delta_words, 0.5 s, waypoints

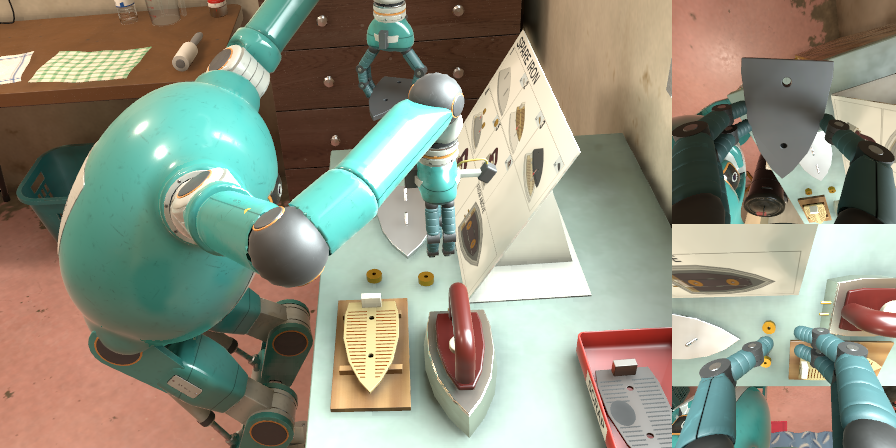R 86 720 925, -1 100 0, 2 0 -100, 22, tips 0 -20 146, 12 19 147, -12 19 147. L 44 689 1370, -3 100 -3, 91 2 -41, 74, tips 0 47 145, 12 -45 147, -12 -42 147. Base. Camera 830, -6 59 81, 100 9 0

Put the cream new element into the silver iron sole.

R left 3 up 1 near 1 tipaway 0 close 1i500500500m500500500 L left 3 up 4 near 1 tipaway 0 close 15t500459490i500534494m500532493 B417491456
